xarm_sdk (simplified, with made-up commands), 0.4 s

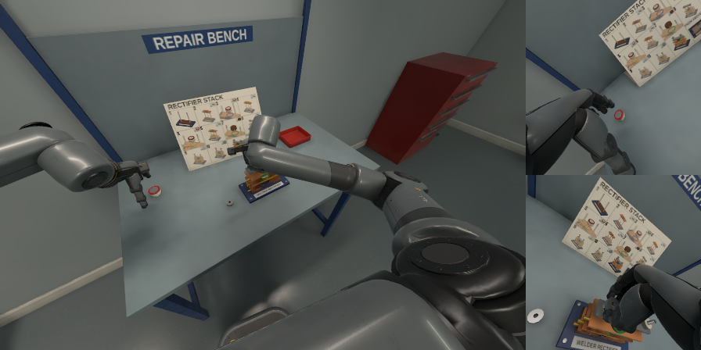R 583 -139 155, 0 1 -100, 100 -2 0, 17, tips 17 29 123, 25 62 124, 6 63 124, -13 40 59. L 560 206 176, 1 -1 -100, -100 -10 -1, 96, tips 17 13 122, 29 -106 123, 6 -107 125, -18 -107 121. Base. Head -19 47. Camera 125 -26 595, 64 -23 -73, -33 -94 0
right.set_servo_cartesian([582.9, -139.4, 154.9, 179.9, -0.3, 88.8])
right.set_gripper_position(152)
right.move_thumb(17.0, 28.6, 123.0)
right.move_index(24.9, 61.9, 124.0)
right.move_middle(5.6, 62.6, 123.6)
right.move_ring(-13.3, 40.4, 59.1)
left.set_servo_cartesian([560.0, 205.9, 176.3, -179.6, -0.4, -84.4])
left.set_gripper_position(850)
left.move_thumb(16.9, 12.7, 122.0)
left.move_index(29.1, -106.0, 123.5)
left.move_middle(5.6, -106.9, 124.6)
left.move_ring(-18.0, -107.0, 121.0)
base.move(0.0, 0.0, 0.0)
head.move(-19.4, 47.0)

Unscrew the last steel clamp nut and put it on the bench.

right.set_servo_cartesian([583.0, -139.3, 155.8, 180.0, -0.2, 108.8])
right.set_gripper_position(11)
right.move_thumb(21.8, 65.8, 105.1)
right.move_index(22.9, 43.2, 116.4)
right.move_middle(5.6, 44.9, 114.9)
right.move_ring(-13.4, 42.2, 56.2)
left.set_servo_cartesian([560.3, 205.6, 176.1, -179.6, -0.4, -84.4])
